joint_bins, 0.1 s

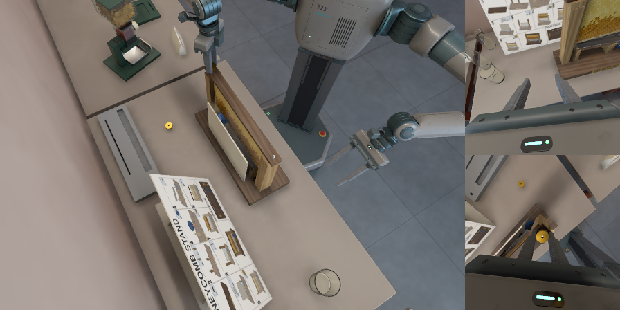R joints 129 69 -112 131 -71 93 149, 420 -357 340, -1 0 -100, -100 0 1, 31. L joints 94 62 -104 129 -123 44 38, 599 194 238, 54 -44 -72, -67 -74 -4, 66. Torso joints 800. Base. Camera 1086 12 1178, -39 -16 -91, -40 91 1

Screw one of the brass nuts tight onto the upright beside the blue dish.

128 128 129 128 128 128 128 92 128 128 128 128 128 128 128 132 128 128 128 128
